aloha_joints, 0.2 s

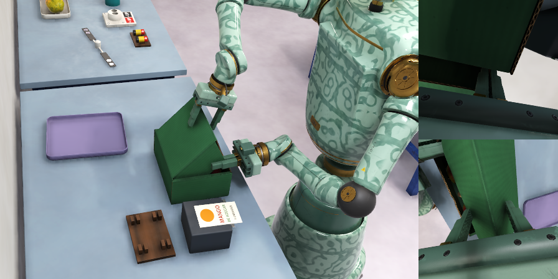R joints 108 9 -112 90 106 -79 15, 525 -3 983, 31 0 -95, 95 2 31, 61. L joints 43 31 -85 108 -18 -97 127, 515 112 923, 100 5 -7, -5 100 -2, 2. Torso joints 342. Base. Camera 888 1059 1822, -27 -73 -62, -96 27 9
[0.759, 0.536, -1.482, 1.887, -0.312, -1.692, 2.220, 0.02, 1.889, 0.154, -1.957, 1.568, 1.843, -1.378, 0.259, 0.56, 0.342, 0.000, 0.000, 0.000]

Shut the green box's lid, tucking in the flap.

[0.755, 0.529, -1.479, 1.879, -0.319, -1.701, 2.224, 0.14, 1.887, 0.155, -1.959, 1.568, 1.838, -1.376, 0.259, 0.55, 0.342, 0.000, 0.000, 0.000]
